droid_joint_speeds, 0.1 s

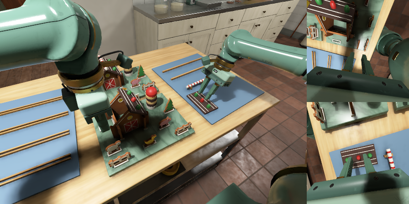R joints 69 80 -62 94 135 -99 -48, 450 -437 59, 1 35 -94, 100 -2 0, 32. L joints 113 8 -87 101 140 -113 41, 406 -28 180, 0 1 -100, -100 0 0, 23. Torso joints 264. Base. Head -28 46. Camera 168 -39 460, 61 -33 -72, -48 -88 0

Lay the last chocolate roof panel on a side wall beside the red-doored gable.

[-0.16, -0.08, -0.05, -0.05, -0.15, 0.24, -0.15, 0.75, 0.00, 0.00, 0.00, -0.01, 0.00, 0.00, -0.01, 0.79, 0.000, 0.000, 0.000, 0.00, 0.00, 0.00]
